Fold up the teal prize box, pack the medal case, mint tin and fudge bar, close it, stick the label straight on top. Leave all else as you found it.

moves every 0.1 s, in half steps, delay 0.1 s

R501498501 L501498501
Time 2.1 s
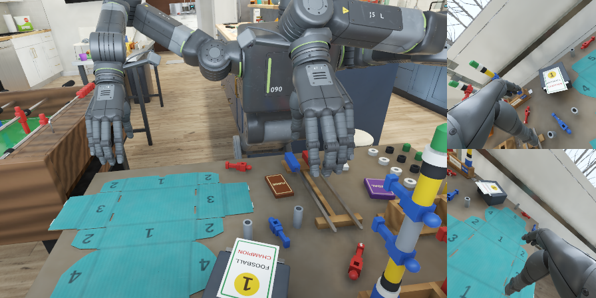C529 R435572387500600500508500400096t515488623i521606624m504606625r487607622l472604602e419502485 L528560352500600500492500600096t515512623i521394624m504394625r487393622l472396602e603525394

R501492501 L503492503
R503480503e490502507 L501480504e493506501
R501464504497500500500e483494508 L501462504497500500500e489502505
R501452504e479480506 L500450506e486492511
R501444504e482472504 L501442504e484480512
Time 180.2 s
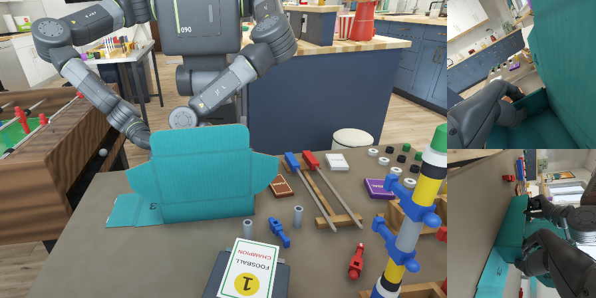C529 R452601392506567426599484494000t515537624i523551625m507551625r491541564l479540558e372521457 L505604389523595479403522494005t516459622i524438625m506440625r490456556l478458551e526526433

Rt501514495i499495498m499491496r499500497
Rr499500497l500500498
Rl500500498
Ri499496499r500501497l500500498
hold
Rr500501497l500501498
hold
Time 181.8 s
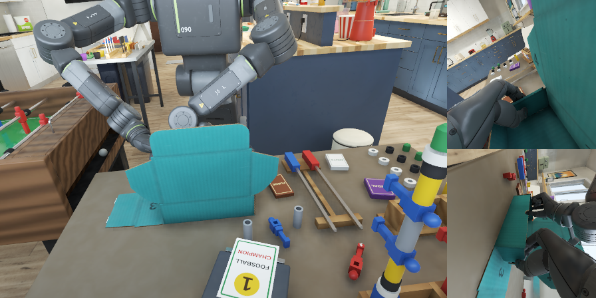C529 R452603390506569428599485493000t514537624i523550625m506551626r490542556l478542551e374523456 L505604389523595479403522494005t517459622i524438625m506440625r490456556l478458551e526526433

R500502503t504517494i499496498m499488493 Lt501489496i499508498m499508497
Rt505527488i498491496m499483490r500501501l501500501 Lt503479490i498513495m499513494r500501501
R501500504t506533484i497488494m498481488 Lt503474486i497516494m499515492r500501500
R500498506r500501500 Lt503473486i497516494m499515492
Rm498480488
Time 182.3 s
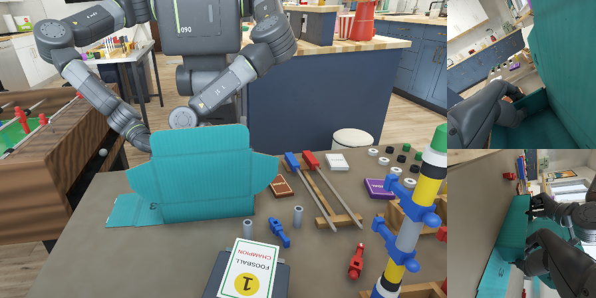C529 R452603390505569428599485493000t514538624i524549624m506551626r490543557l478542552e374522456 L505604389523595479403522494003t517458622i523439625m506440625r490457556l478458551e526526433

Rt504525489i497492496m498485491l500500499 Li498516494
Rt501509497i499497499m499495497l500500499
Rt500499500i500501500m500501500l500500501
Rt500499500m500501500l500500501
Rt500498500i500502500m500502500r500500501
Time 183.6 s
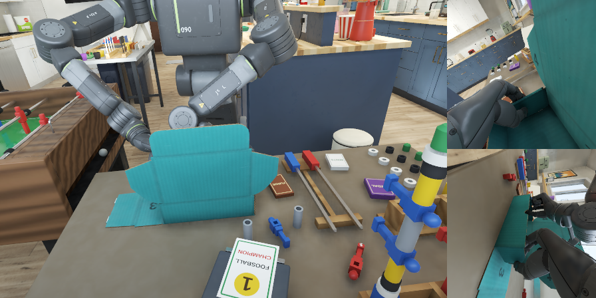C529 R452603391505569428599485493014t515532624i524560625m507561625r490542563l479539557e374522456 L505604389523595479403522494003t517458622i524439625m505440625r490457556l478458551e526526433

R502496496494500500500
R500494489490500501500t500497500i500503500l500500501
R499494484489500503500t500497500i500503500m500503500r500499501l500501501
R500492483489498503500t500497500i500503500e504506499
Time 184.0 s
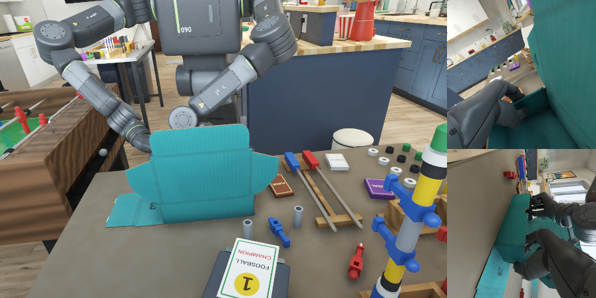C529 R452603389505567426599485494019t515529624i524564625m507564625r490541565l478538559e374523457 L505604389523595479403522494003t517458622i524439625m505440624r490457556l478458551e526526433

R502494484487498501500t500496500i500504500m500504500
R502496482486498502500t500498500i500502500m500502500r500499501
R503500477484500504500
R506500472484500507500t500501500
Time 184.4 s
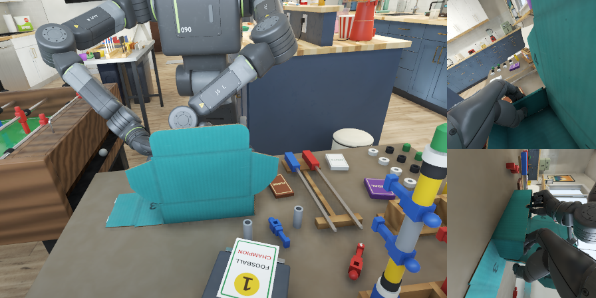C529 R452602385505560420599486496026t515526624i524567625m507568625r490540566l478539559e374525457 L505604389523595479403522494003t517458622i524439625m505440625r490457556l478458551e526526433

R509502469484500507500t501505499i500498499m500498499r500500499
R509504469484498507500t500501500i500499500m500499500r500501500
R506502480487498504500t500503500i500499500
Rt500506499i500497500m500498500r500500498l501500498
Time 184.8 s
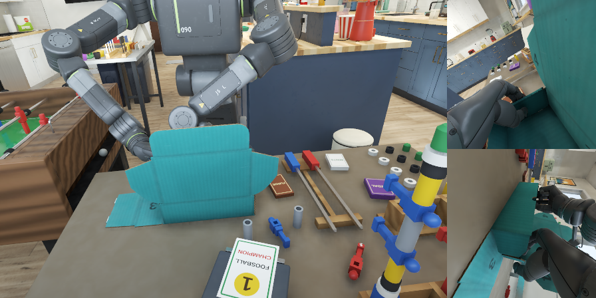C529 R453602379503552414599490498023t515528624i524566625m507567625r490540566l478539559e378529456 L505604389523595479403522494003t517458622i524439625m505440624r490457556l478458551e526526433

R501498501t500499500i500500501m500500501r501500500l501500500
Rt500500501i500499500m500498500r500500501
Rt500501501i500495500m500496500r500500501
Rm500495500l500500501
Rt500505500i500495500m500495500
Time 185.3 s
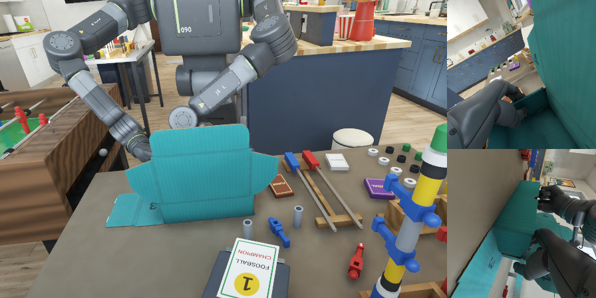C529 R453602379503550414599490498019t515530624i524564625m507564625r490540566l479539559e378530456 L505604389523595479403522494003t517458622i524439625m505440624r490457556l478458551e526526433

Rt500505500i500495500m500495500
Rt500505500i500495500m500495500
Rt500505500i500495500m500495500
Rt500505500i500495500m500495500
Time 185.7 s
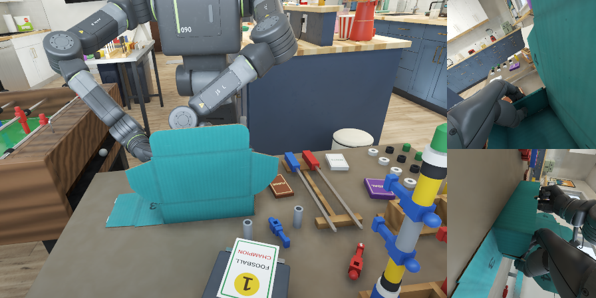C529 R453602379503550414599490498006t515536625i524557626m507558625r490540566l479539560e378530456 L505604389523595479403522494003t517458622i524439625m505440624r490457556l478458551e526526433

Rt500501500i500495500m500497500
Rt501512495i499495498m499494497r500500499l500500499
Rt503525488i497490494m499489493r500500497l500500497
Rt504534482i496486492m498484490
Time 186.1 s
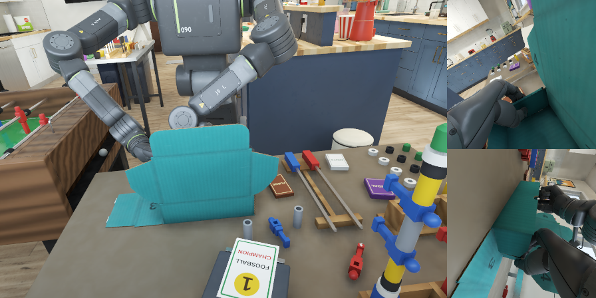C529 R453602379504550414599490498000t515538625i524552626m507555626r490540566l479539559e378530456 L505604389523595479403522494003t517458622i524439625m505440624r490457556l478458551e526526433

Rr500500497l501501497
Rt504530484r500500497l501501498
Rl501501498
Rr500500497l500500498
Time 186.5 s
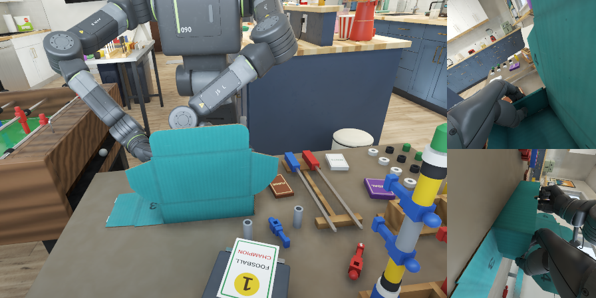C529 R453602379504550414599490498000t515541623i524552624m509555625r490540562l479540556e378530456 L505604389523595479403522494003t517458622i524439625m505440624r490457556l478458551e526526433

hold
Rt504530484m496484491r500501497l500500498
hold
R501500501r500501498l500501498
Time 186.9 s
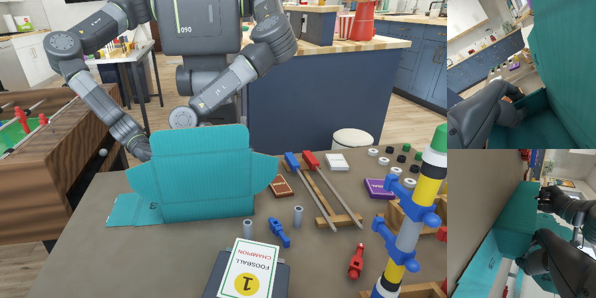C529 R453603379504550414599490499000t514541623i524552624m505555625r490541558l479540553e378530456 L505604389523595479403522494003t517458622i524439625m505440624r490457556l478458551e526526433

R501500501500502500500
R501502504t508530484r500501498e506494495
Re504494496
R503502506
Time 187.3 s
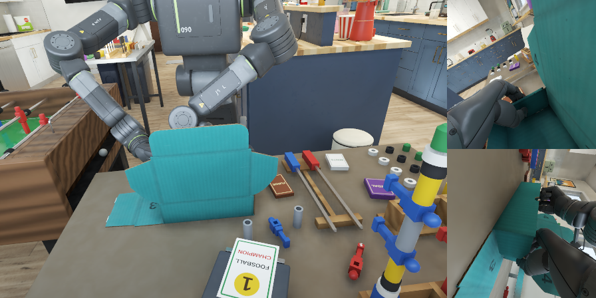C529 R454603379503550414600490498000t513541623i523552624m502555625r490542556l478541552e379530456 L505604389523595479403522494003t517458622i524439625m505440624r490457556l478458551e526526433

R501504507
R501504507
hold
hold
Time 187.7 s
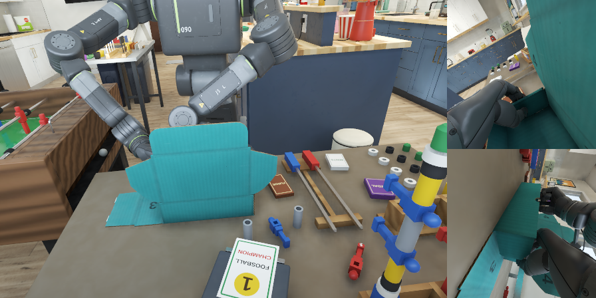C529 R454603380503550414599490498000t513541623i523552624m502555625r490542556l478541551e379530455 L505604389523595479403522494003t517458622i524439625m505440624r490457556l478458551e526526433

R500504506t507530484m503483490r499501500l500501499 L506506503500500506500
R500506508 L507506502498500510500
L508506503498500513500
R501506507 L508508503498500513500
L507514502
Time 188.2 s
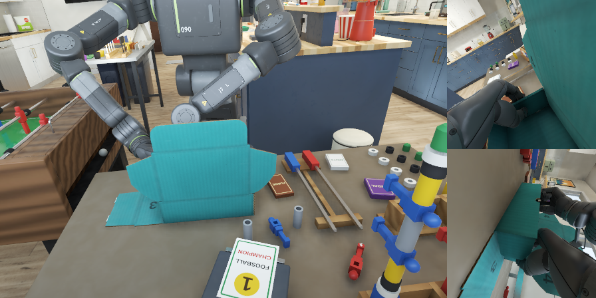C529 R454604380503550413599490498000t514541623i523552624m505555624r490543556l478542551e379530456 L505604389518596478402517494003t517458622i524439625m505440624r490457556l478458551e529525433

L507520502501500504500
L507526502
L506530503
L506532503499498499500
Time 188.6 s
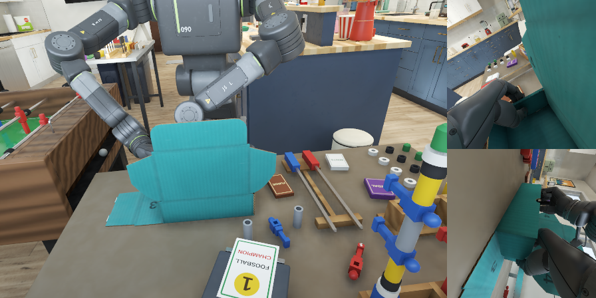C529 R454604381503550413599490498000t514541623i523552625m505555624r490543556l478542551e379530456 L505604389515596478401514495003t517458622i524440625m505441624r490457556l478458551e531525433

L506530503496498496500
L504530504495498494500
L504530504493496493500
L504530504492496491500
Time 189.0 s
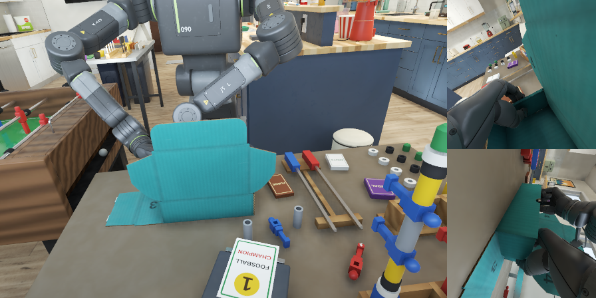C529 R454604381503550413599490498000t514541623i524552625m505555624r490543556l478542551e379531456 L505604389518595476402517494003t516459622i524440625m505441624r490457556l478458551e529526433

L504530504492496491500
Rt507530485i496485493 L503530506492496491500
L501530504489496491500
hold
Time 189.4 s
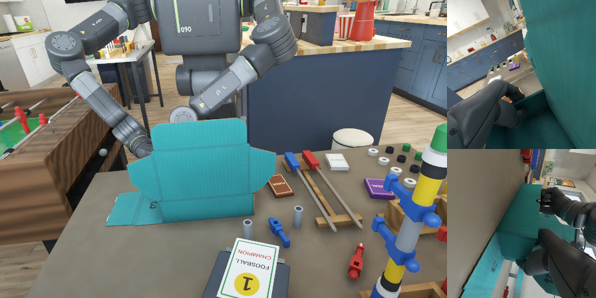C529 R454604381503550413599490498000t514541623i522552625m505555624r490543556l478542551e379531456 L505604389524594475403523492003t516460623i523441625m505442624r490456556l478458551e526527433

L503530506
hold
hold
L501530507489498500500e497528508
L501530507484498501500e504540513
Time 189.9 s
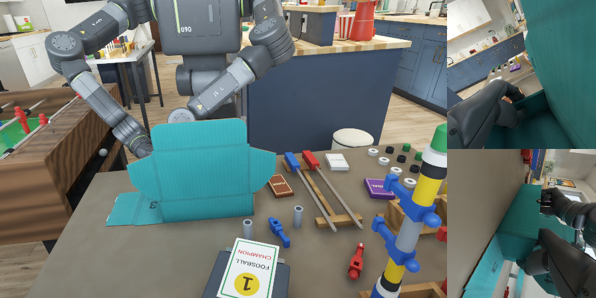C529 R454604381503550414599490498000t513541623i518552625m505554624r490543556l478542551e379530456 L505604389526593474403525492003t515460623i523441625m505442624r489456556l478458551e525527434

L498532507483498502500e509550516
L498532507482498501500e508552520
L497532508482500501500e508552520
R501500499 L501500499500500500500e499496499
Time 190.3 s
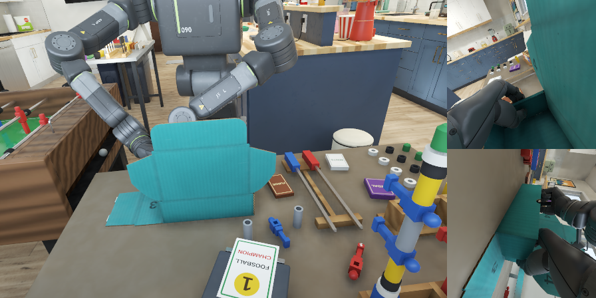C529 R454604381503550414599490498000t512541623i518552624m505554624r490543556l478542551e379531456 L505604389525592470403524491004t514460623i523441625m505442624r489456556l478458551e528532435

hold
hold
hold
hold
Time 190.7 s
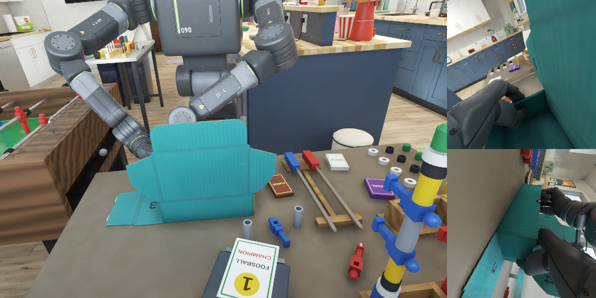C529 R454604380503550414599490498000t512541623i518552624m505554624r490543556l478542551e379530456 L505604388525593473403524492003t515460623i523441625m505442624r490457556l478458551e528531434

hold
R500504503 L501508501
R500506506 L503518503
L503526506
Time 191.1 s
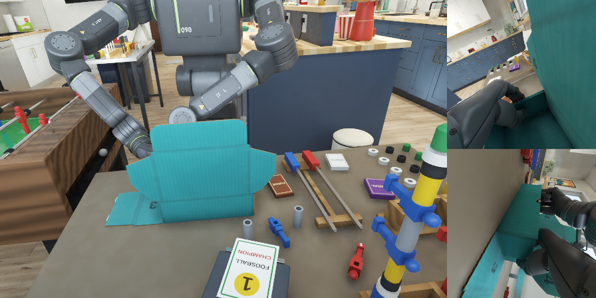C529 R454604381503550414599490498000t512541623i518552624m505554624r490543556l478542551e379530456 L505604388525593472403524492003t515460623i523441625m505442624r490457556l478458551e528531434

L503532506t504474487m500512494
L503534506t503478489i498512495m501510495
Lt502484494i499508497m500507497r500501500
Lt501494498i500503499m500503499r500500501
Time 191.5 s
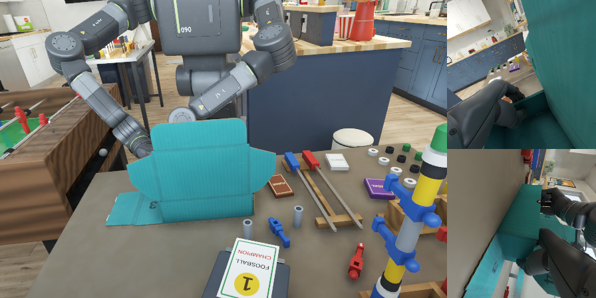C529 R454604381503550413599490498000t512541623i518552625m505554624r490543556l478542551e379531456 L505604389526593473403524492004t515460623i523441625m506442624r490456556l478458551e527531435

Rt508530485i501484492 Lt500501500i500499500m499499500
L501534504t500501500i500498500m500498500
Ri499486493 L500534506t500501500
Rt506531484i494493497 L498532504m500499500
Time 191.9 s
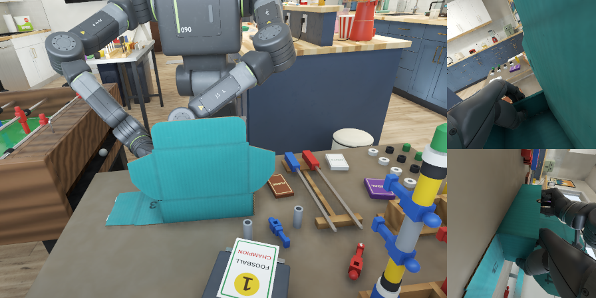C529 R454604381503550413599490498000t514540624i528550624m506554624r490543556l478542551e379531456 L505604389526593473403525492008t515462623i524439625m505440624r489456556l478458551e527532435

L496532504
Rt507531484i495490496 L493532504494500503500r500501500
Rt508530484i496488494 L493532504
hold
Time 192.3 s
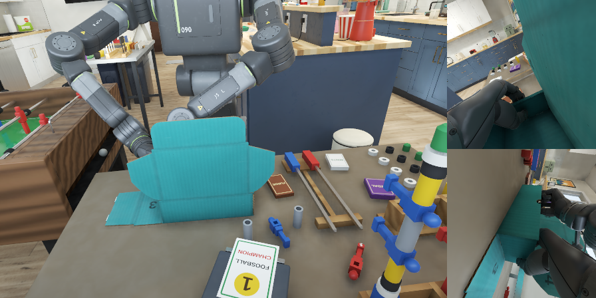C529 R454604381503550413599490498000t513541623i524552625m505554624r490543556l478542551e379531456 L505604389526593474404525492009t515463623i524438625m505439624r489456556l478458551e526532435

Lr501501500
L496532504t500499499
Li499500500
Lr501501499
L496528504t500501500i499499500m500499500
L498518504i500499500
L498510504t500502500i501498500m500499500r500502499
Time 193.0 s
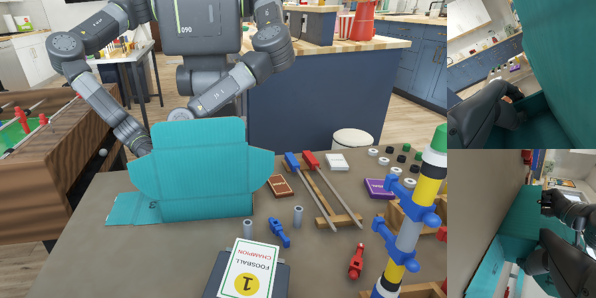C529 R454604381503550414599490498000t513541623i523552625m505554624r490543556l478542551e379531456 L505604389526593474403525492010t515463623i523438625m505438624r490456556l478458551e526532435

Rt509530485i497486494 L501502504i501500500m500501500
L501496504m500501500
L503490503
Lt500501501r500501500
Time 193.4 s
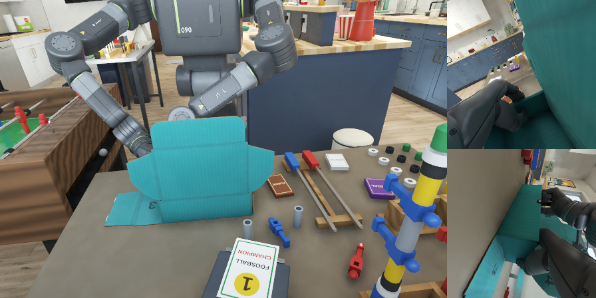C529 R454604381503550414599490498000t514541623i525552625m505554624r490543556l478542551e379531456 L505604389525593472403524492012t515465622i524437625m505439624r490457556l478458551e528532435

L503490500t500504501i500499500m500498500r500500503l500502504
Lt500505501m501498500r500501504l500501503
Lt500504501m501498501r500501507l501502505
Lm501498501l500500503
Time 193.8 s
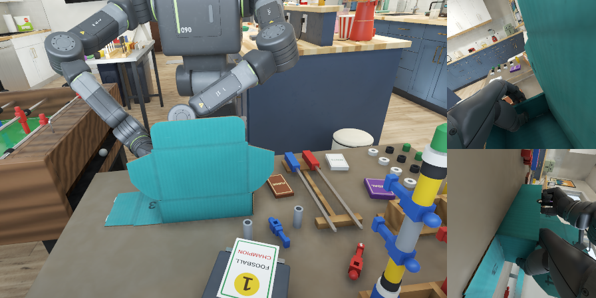C529 R454604381503550414599490498000t514541623i525552625m505554624r490543556l478542551e379531456 L505602389525592471403524491017t515469624i524436625m506437624r490459559l478460554e529531434

Ll500500503
Lt500501500r500500502l500500502
Rt509530484 L503500503r500500502
L504500502r500500502l501500501
Ll501500501
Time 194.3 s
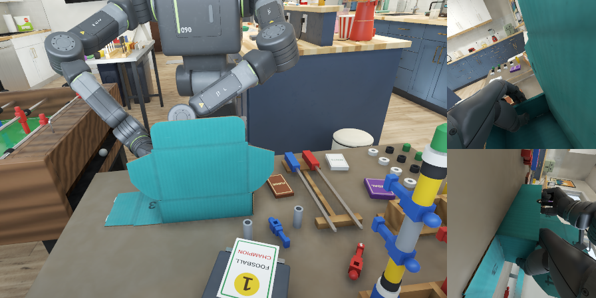C529 R454604381503550414599490498000t514541623i525552625m505554624r490543556l478542551e379531456 L505602389525592471403524491019t514470624i524436625m506436625r490459564l478460558e529531434

Lr500501501
hold
Ll500501501
Rt510530484i495486493
R500502497
R500500494
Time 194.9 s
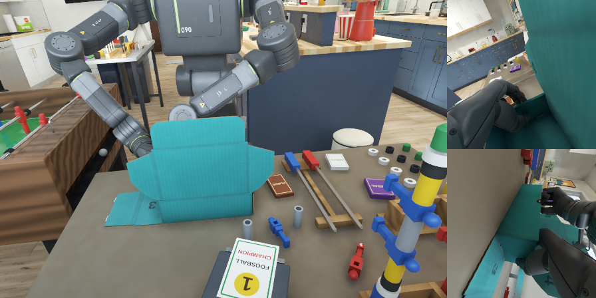C529 R454604381503550413599490498000t514541623i527551625m506554624r490543556l478542551e379531456 L506603389525592471403524491020t514471624i524436625m506436625r490460566l479461560e529531434

R500498494
R502496493
R502494493
R502494493i492486493
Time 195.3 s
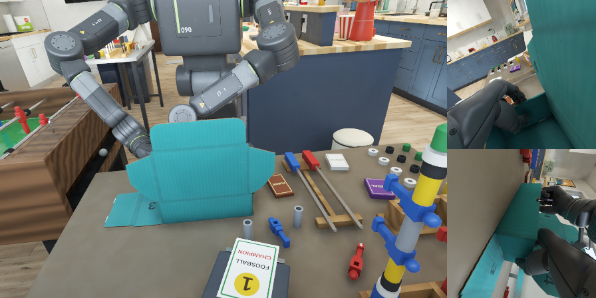C529 R454604380503550414599490498000t515541624i528551624m506554624r490543556l478542551e379530456 L506602389525592471403524491020t515471624i524436625m506436625r490460566l479461560e529531434

Lt501499500
Rt510531483
Lr500499500
Ri492485492
Lt500499501
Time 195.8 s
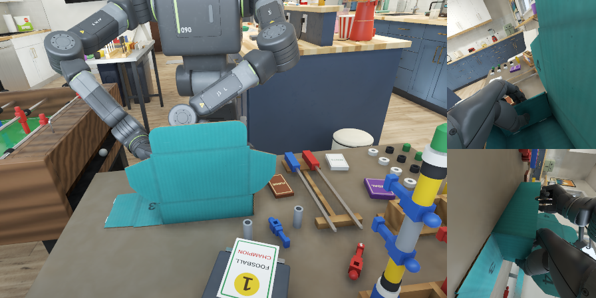C529 R454603379503551414599490498000t515541624i527551624m506554624r490543556l478542551e379530455 L506602389525592471403524491020t515471624i524436625m506436625r490460566l479461560e529531434

hold
Lr500500501
Lt500499500
Rt511527487i496487494m499485492 L503500503500498500500t500497499i500501500m500502500
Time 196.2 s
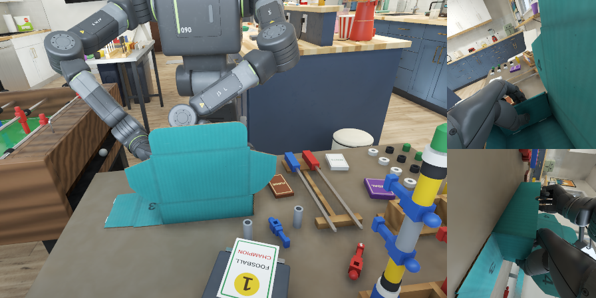C529 R454603379503551414599490498000t514541623i524552624m506554624r490543556l478542551e379530455 L506602389525592471403524491020t515471625i524436625m506436625r490459566l479461560e529531434

R500500503t510523489i497489495m499487493 L501502504501496501500
R500504503t510521491i498490496m498488493 L503504506504492504500i500503500m500504500
R500506506t509519492i499490496m498489494 L501506507503492506500t500494499i500501500m500501499r500500499
R500506506t509518493i498491496 L501506507503492506500t500490498i499502500m500502499r500500498l500499498
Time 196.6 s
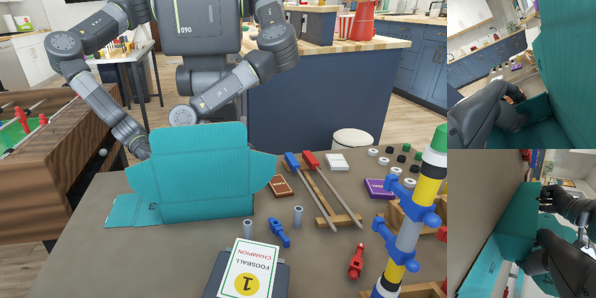C529 R454603379503550414599490498000t515541624i523552625m504554625r490543556l478542551e379530455 L506603389525593474403522488017t516470625i524438625m506439625r490459566l479461560e529531435

Rt509517493m500490494 Lt500491498m500501499r500500497l501500498
Ri498492496 L501504504t500492498m500502500r500500497l501500497
Rt508517493i499493497m498491495 Lt500492498i500502499m500502499l501500498
Rt508516494 Lt500491497i500502499m500502499r500500497l500500498
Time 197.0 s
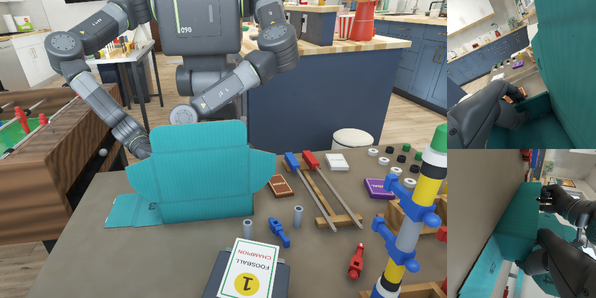C529 R454603379503550414599490498000t515540624i522552624m506554624r490543556l478542551e379530456 L506603390523594475403520486011t516466624i523439625m506440624r490459563l479461557e529532435

Lt500490497i500503499m500502499l500499498
Lt500490497m500502500r500499497
Lt500489497m500503500l500499498
Lt500489496i500503499m500503499l500499498
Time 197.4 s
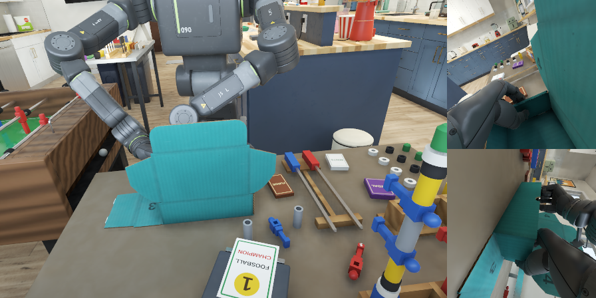C529 R454604379503550414599490498000t515540624i523552625m505555624r490543556l478542551e379530456 L506604390523594475403520486006t517463624i523442624m506442624r490458559l479460554e529532435

Lt500487496i500504499m500504498r500500498
L503502503t500486495m499505498l500499498
L503504503501500499500t500485495i499505499r500499498
L503510503
L503514503503498497500m500505498
L503516503503498497500i499505498r500500499l500500499
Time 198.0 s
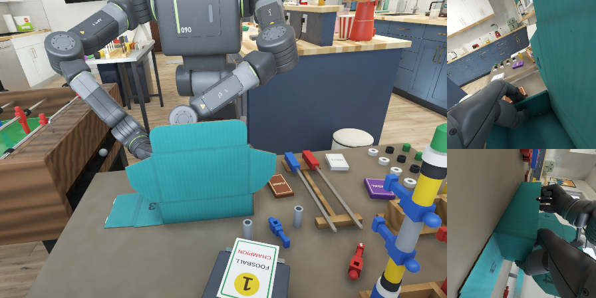C529 R454603379503550414599490498000t515540624i523552625m505555624r490543556l478542551e379530456 L505604390524594475403521486005t517463624i523443625m506443624r490457557l478459552e529532435

hold
hold
Rt506513495i499494498m500492496
Rt503505498i500498499m500497498
Rt500499500i500501500m500501500
